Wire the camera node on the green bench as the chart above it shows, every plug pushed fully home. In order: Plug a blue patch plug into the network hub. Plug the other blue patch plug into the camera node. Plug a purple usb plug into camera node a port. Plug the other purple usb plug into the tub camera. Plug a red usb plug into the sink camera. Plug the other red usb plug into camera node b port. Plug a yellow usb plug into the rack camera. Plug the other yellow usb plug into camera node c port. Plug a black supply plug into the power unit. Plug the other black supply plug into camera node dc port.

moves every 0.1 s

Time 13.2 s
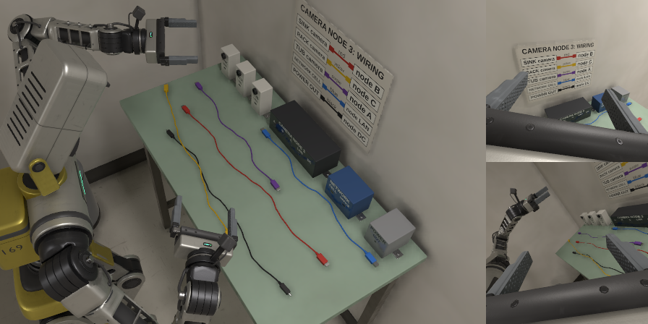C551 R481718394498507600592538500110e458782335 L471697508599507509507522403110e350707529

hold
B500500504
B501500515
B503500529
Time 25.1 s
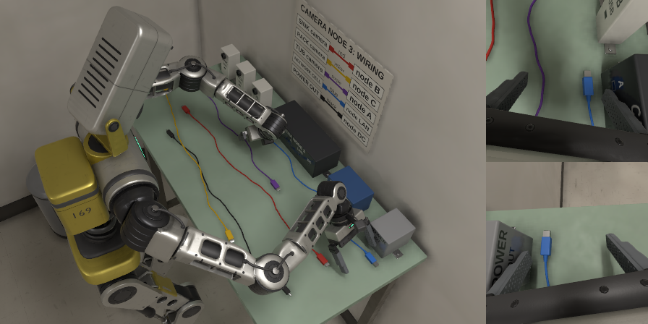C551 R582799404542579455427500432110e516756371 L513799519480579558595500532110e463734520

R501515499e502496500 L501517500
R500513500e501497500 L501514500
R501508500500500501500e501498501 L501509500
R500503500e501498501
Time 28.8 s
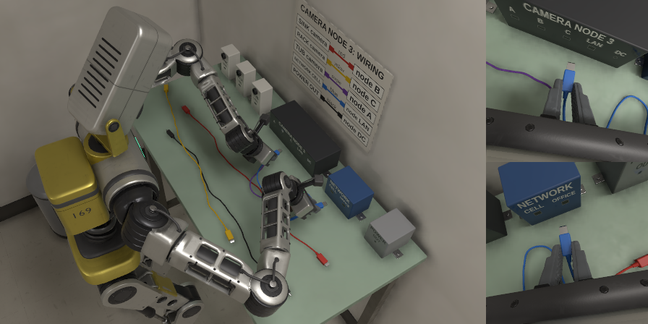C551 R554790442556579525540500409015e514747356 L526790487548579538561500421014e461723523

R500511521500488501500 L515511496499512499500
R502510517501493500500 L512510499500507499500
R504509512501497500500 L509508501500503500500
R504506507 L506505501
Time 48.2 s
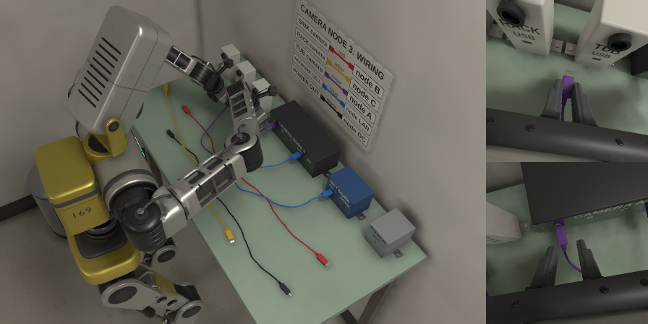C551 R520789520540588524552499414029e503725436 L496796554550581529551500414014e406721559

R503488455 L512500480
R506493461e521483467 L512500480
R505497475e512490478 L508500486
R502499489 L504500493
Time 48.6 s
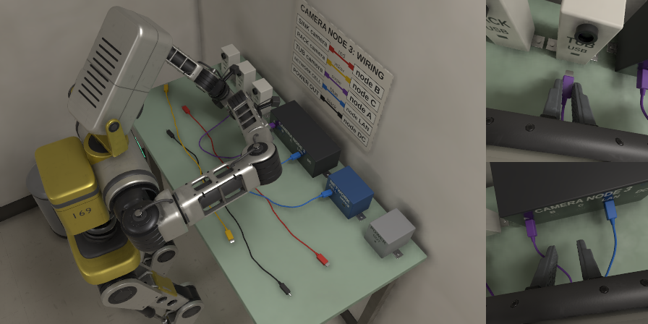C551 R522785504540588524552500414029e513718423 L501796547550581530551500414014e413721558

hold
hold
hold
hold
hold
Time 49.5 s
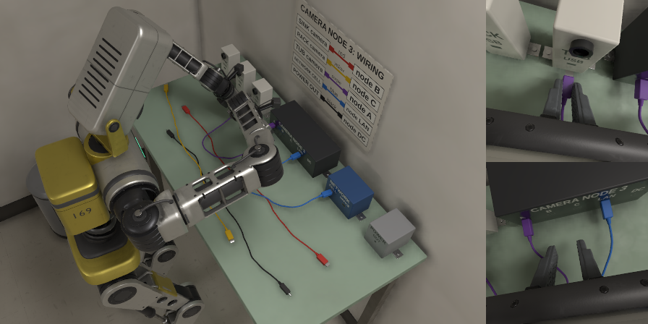C551 R522785503540589523551499414029e513718422 L505796549551581529551499414014e416721557

L507500504
L506500503
L506500503
L506500504
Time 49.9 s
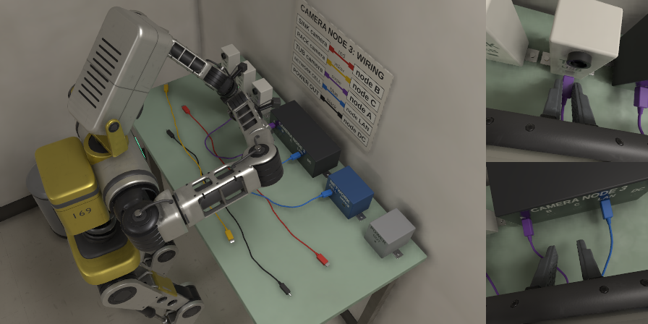C551 R522785503540588523552499414029e513718422 L508796550550581529551499414014e418721556

L507499504501500499500
L508499505
L510499506501500498500
L511499507
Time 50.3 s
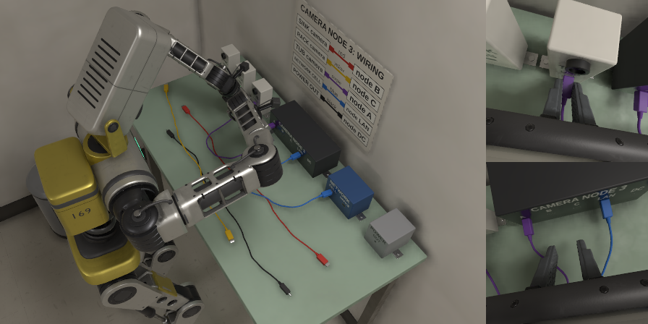C551 R522785503540588523552499414029e513718422 L509796551550581529551500414014e419721556

hold
L508499505
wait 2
L504499503
L502499501501500498515
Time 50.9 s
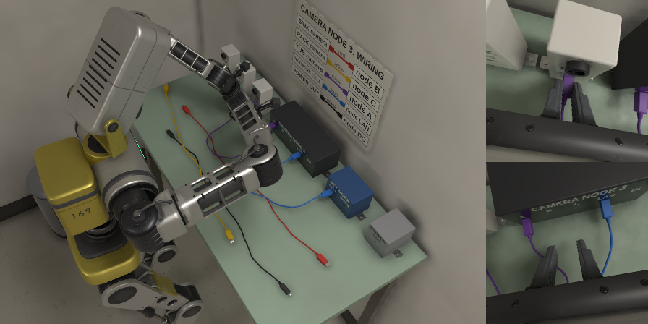C551 R522785503540588523551499414029e513718422 L509796551550581529551500414014e419721556

L501499501501499498500
hold
hold
hold
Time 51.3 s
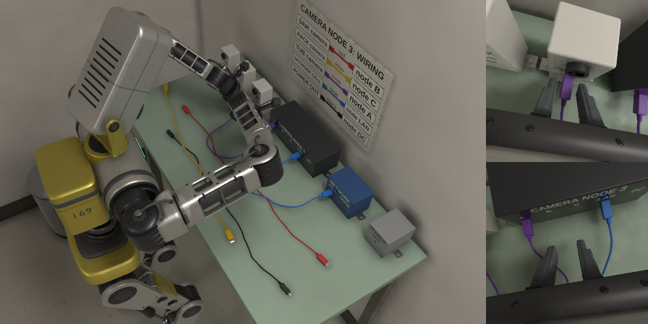C551 R522785503540589523551499414029e513718422 L510796551551580530551500414029e419721556

L499496499
R501500499 L497491498
R502500495 L496491498
R504500489500501500500 L494493499500499500500
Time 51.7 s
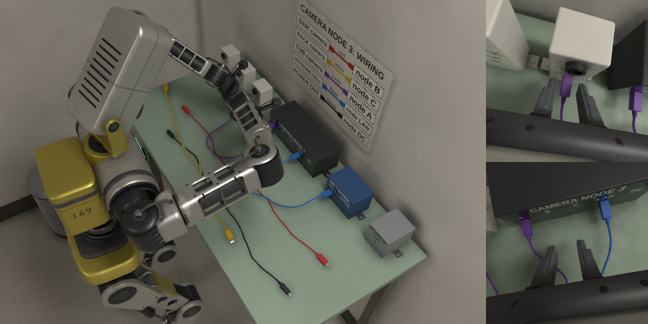C551 R522785503540589523552499414029e513718421 L509793551552580531551499414029e418720556

R507500478501506499500 L488493498500494500500
R511501468501510499500 L482491497500489500500
R514501460501513499500 L477490498500485501500
R515502455500515498500 L473492499500483501500
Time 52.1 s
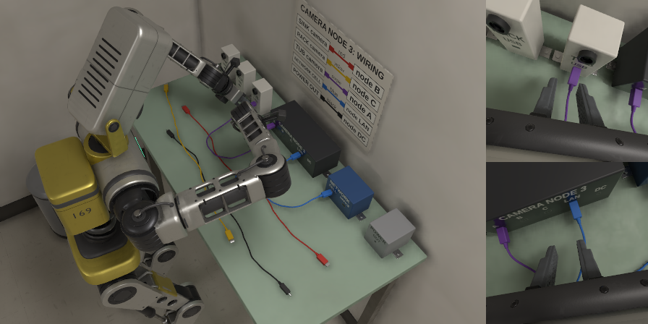C551 R527786489544588519540500408029e518716411 L501789550546580538564500423029e414719557

R515502453500516498500e508493471 L471495500500482500500
R516501454500516498500e507494470 L470496501500481500500
R516502454500516498500e506496469 L471497501499482501500
R516503453500516499500e504498471 L471498502499482501500
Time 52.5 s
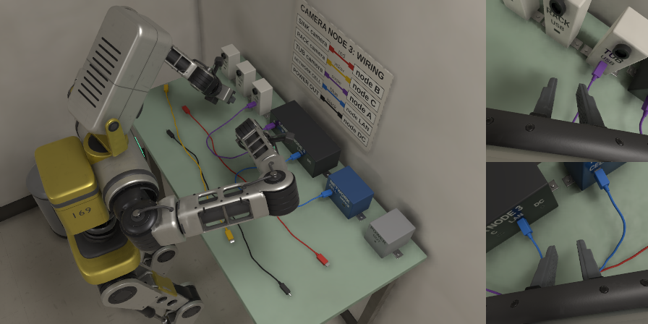C551 R534786469550586508516500401029e521714398 L488787550534581548582499443029e411718558

R516502454500516498500e503499470 L470499502500482501500
R516503453500516498500e502501469 L470499502500482501500
R516504453500516498500e501502469 L470500503500482501500
R516504454499516498500e499500472 L470502503500482501500
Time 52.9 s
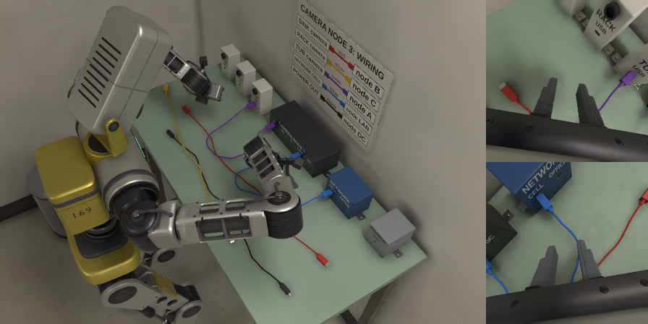C551 R541788448553584496492501400029e522714384 L475786551519581556595500468029e407719558

R516504454499516498500 L470504503499482501500
R517504454499516498500 L471504503499482500500
R517506454499516498500 L471505503500482500500
R516508454499516499500 L472508504500482501500
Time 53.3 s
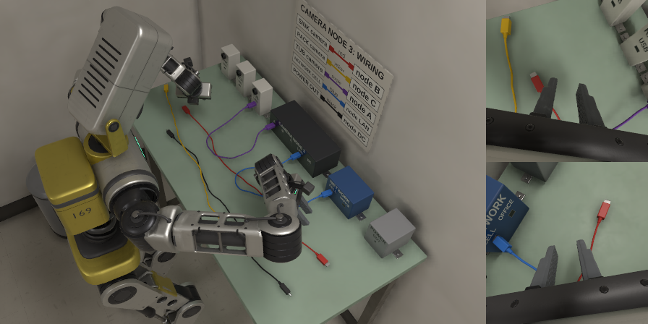C551 R548790428553583482468500405029e521716371 L461788552503581558600500495029e403721559

R516508458499516498500e495504479 L475511503499482501500e497503501
R515509463499516498500e496503486 L479513503499482500500e499503501
R512510471499515498500 L485513503500482500500e502504501
R509510478499514499500 L489512502500484500500e506504500
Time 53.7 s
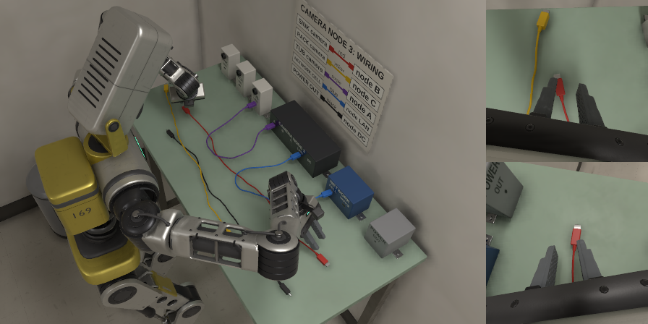C551 R554793413550581470448501414029e519718364 L453793553489582556598500519029e402723559

R506508486499511499500 L495509501500488500500
R504506492499507499500 L498506501500492500500
L499503501
hold
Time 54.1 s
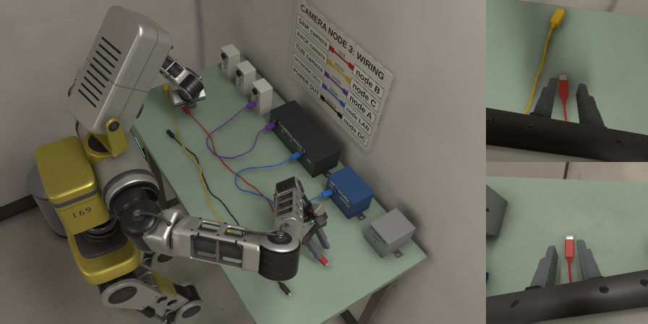C551 R557797407546580462437500423029e519720364 L451797554480582554594500535029e404724559

hold
hold
R501504500500501500500 L500504499499498500500
R501509499 L500509499499496500500
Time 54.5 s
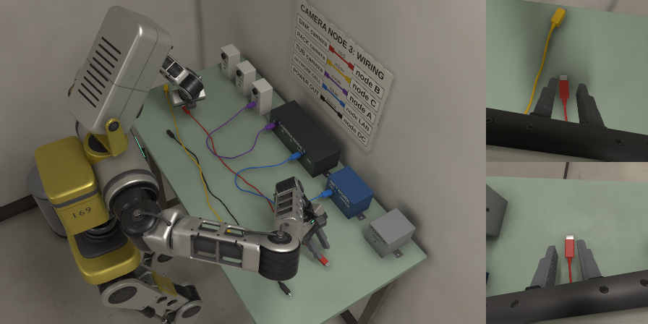C551 R557797407546580462436500423029e520720365 L450797554480582553593500536029e404724559

R501514499500501500500 L501514499500496501500
R501516499500502500500 L501517498500496501500
R501513499 L501514499500497500500
R500508499 L500508500
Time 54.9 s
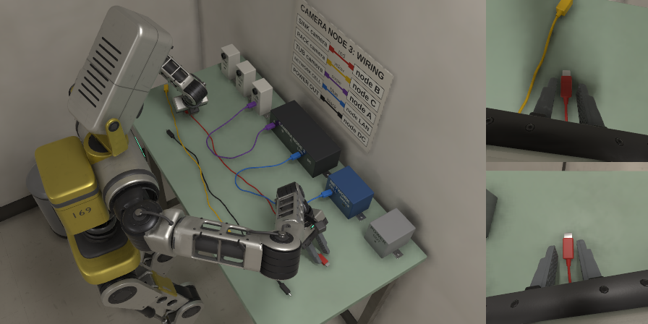C551 R557803407545580461435500424029e520723366 L451803553476582552591501541029e408727559

R500504500
R500501500 L500501499
hold
R500500500500500500470 L500500500500500500470
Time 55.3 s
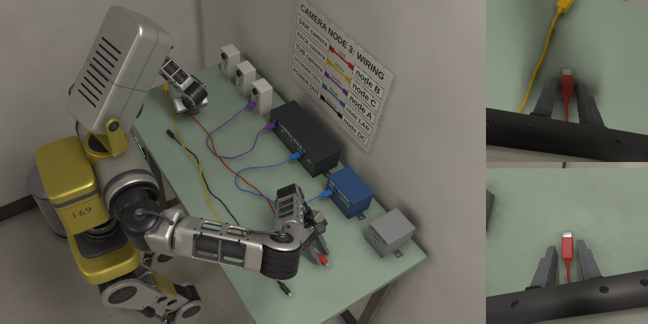C551 R557804406545580461435500424029e520724367 L451804553476582552591501542029e409727558

hold
R500500500
hold
hold
hold
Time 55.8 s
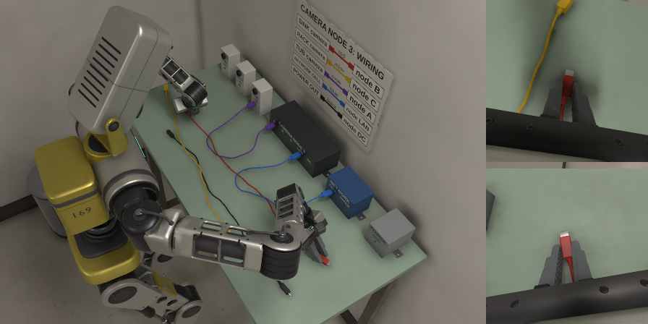C551 R557804406545580461435500424015e520724367 L451804553476582552591501542014e409727559

R499494502 L500497500
R498488505500499500500 L501493501500502500500
R494479514500494500500 L501487502500507500500
R490474524500490500500 L501482504500512500500
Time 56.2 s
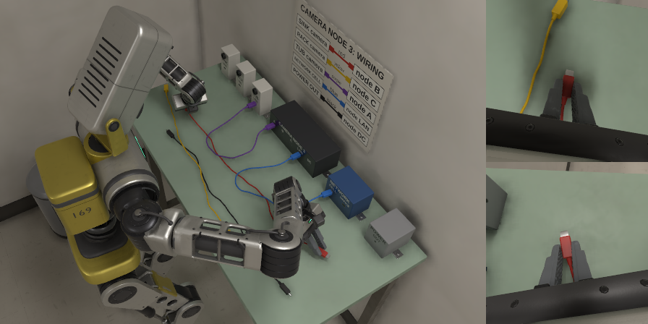C551 R556799409547580463438500422015e520721367 L451801554478582553593501537014e407726559

R485474535500487500500e502485515 L503478508500515500500
R480478544500485500500e503485523 L504477511500518500500
R478484549500484500500 L505479515500519500500e473493500
R478489550500484500500 L507482518500519500500e474495499
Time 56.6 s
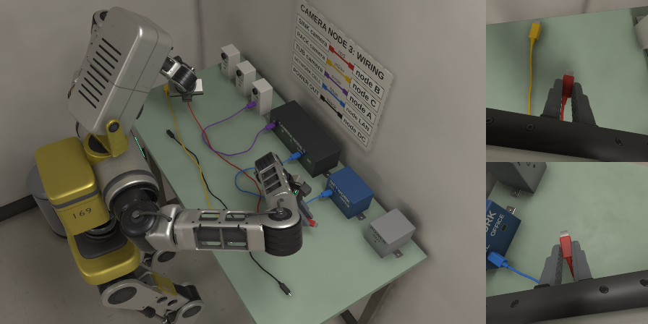C551 R547789430555580476459500409015e521716376 L453790559495582557600501508014e396722559

R478493550500484500500 L509486522500519500500e474499498
R477496550500483500500 L509491524500519500500e472501498
R477497551500483500500 L509495525500519499500
R477499551500484500500 L509498526500519499500
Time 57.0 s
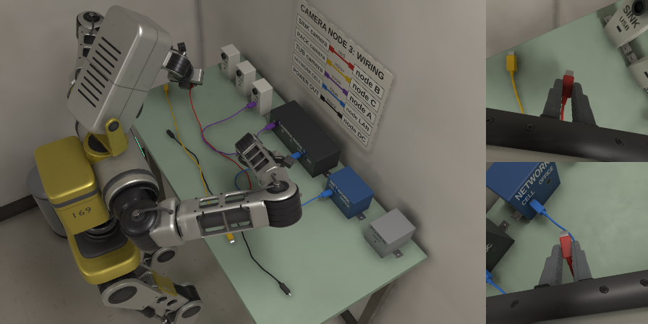C551 R536787453559580490483500401015e522714392 L457787570512583555598500479014e385723558

R477501551500484501500 L510500526501519500500
R478501552501484500500 L512502525501519500500
R480502552501484500500 L513504524500519500500
R481504552500484500500e489504535 L513506523500519500500
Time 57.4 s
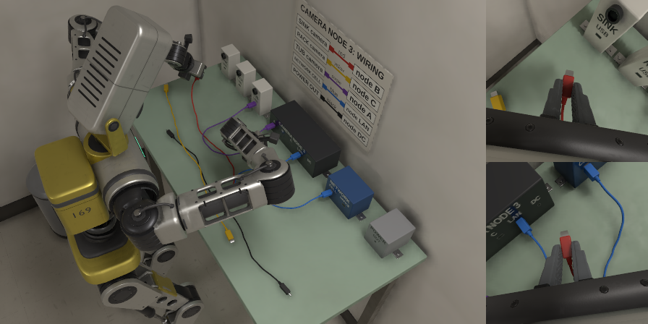C551 R528787473560580503505500400015e519716409 L461788580525582551590501455014e378725557

R483505553500483500500e487505535 L515507521500519499500
R485506553501483500500e487507531 L515509520500519499500
R490509549501484500500 L514510518500519500500
R495511544501484500500 L514511515500519500500
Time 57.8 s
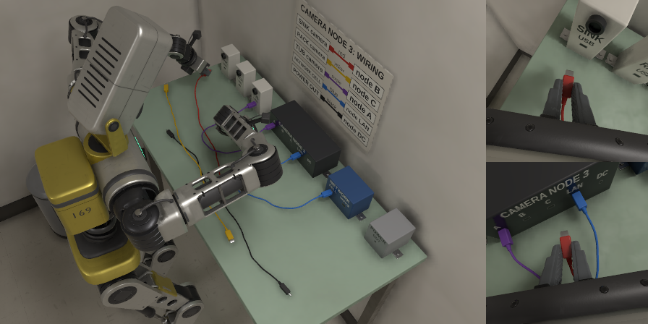C551 R521791498557580519532499405015e513720423 L469793590540582540570500429014e378725557

R499511536501484500500 L512509511500519500500
R502510528501485500500 L509507508500517500500
R504508518500489500500 L506505505500513500500
R504505509500493500500 L504502503501508500500
